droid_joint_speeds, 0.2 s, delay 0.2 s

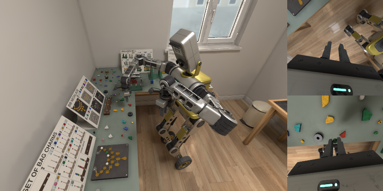R joints 100 46 -108 98 -85 79 58, 464 -219 104, 0 0 -100, -13 -99 0, 14. L joints 123 55 -91 115 120 -105 3, 342 214 317, 0 -1 -100, -87 -49 1, 24. Torso joints 385. Base. Camera 634 673 877, -27 -73 -63, -93 35 -1

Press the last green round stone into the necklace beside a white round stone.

[-0.08, -0.65, 0.09, -0.48, 0.08, 0.01, -0.47, 1.00, 0.01, -0.01, 0.00, -0.01, 0.01, -0.01, 0.00, 0.78, -0.004, 0.000, 0.000, 0.00]
